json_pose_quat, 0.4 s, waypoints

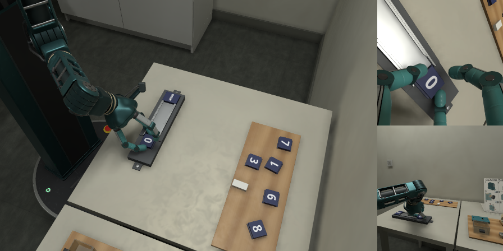R 379 1 791, 64 16 -75, 56 -77 31, 39, tips 0 -30 152, 20 12 151, -26 15 152. Camera 773 -390 1606, -32 49 -81, 83 55 0
{"arm": {"position": [0.379, 0.001, 0.791], "rotation": [0.043, 0.874, 0.335, 0.349], "gripper": 0.039, "thumb": [0.000, -0.030, 0.152], "index": [0.020, 0.012, 0.151], "middle": [-0.026, 0.015, 0.152]}}

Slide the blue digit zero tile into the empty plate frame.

{"arm": {"position": [0.377, 0.010, 0.791], "rotation": [0.043, 0.875, 0.336, 0.345], "gripper": 0.025, "thumb": [0.000, -0.027, 0.151], "index": [0.020, 0.011, 0.151], "middle": [-0.021, 0.012, 0.151]}}
